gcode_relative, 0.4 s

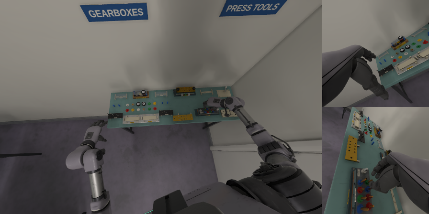R 382 -484 102, 7 -1 -100, 72 69 4, 17, tips 15 31 124, 22 62 126, 5 62 126, -11 40 66, -27 38 60. L 436 276 231, 21 -9 -97, -94 24 -23, 96, tips 15 12 123, 26 -105 124, 5 -106 125, -16 -106 122, -40 -102 103. Base. Camera 212 -19 933, 34 -13 -93, -35 -94 0

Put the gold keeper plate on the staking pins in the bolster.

T1 G91 G1 X-0.2 Y-0.4 Z2.1 A0.0 B0.0 C0.0 S15.9
